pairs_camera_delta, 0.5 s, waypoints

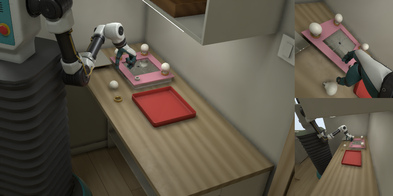R -120 -160 1922, -21 87 44, 78 -12 61, 57, tips 15 11 124, 23 83 125, 6 83 125, -10 40 66, -21 39 59. Base. Camera 1033, 6 -83 -55

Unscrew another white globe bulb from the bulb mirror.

position x=+1 y=+0 z=+3 rotation rx=-0.2 ry=+0.0 rz=+0.0 grip=+1 thumb thumb_x=+0 thumb_y=+0 thumb_z=+0 index index_x=+0 index_y=+0 index_z=+0 middle middle_x=+0 middle_y=+0 middle_z=+0 ring ring_x=+0 ring_y=+0 ring_z=+0 little little_x=+0 little_y=+0 little_z=+0 | base forward=+20 left=-15 turn_left=+8.4
